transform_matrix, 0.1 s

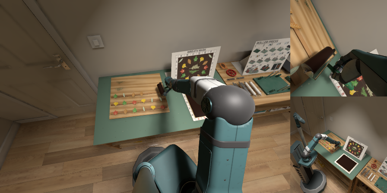R 397 543 111, 29 1 -96, 22 97 8, 10, tips 16 33 124, 25 58 125, 6 58 125. Base. Head 58 60. Camera -25 230 788, 27 42 -87, 85 -53 0
matrix: -0.929 0.224 0.293 0.397 0.237 0.971 0.011 0.543 -0.283 0.080 -0.956 0.111; gripper: 0.010; thumb: 0.016 0.033 0.124; index: 0.025 0.058 0.125; middle: 0.006 0.058 0.125
base: 0.000 0.000 0.000
head: 1.012 1.047

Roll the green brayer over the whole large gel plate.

matrix: -0.929 0.226 0.293 0.397 0.239 0.971 0.011 0.542 -0.282 0.080 -0.956 0.111; gripper: 0.000; thumb: 0.018 0.055 0.116; index: 0.022 0.047 0.121; middle: 0.005 0.047 0.120
base: 0.001 0.000 0.038
head: 1.010 1.047
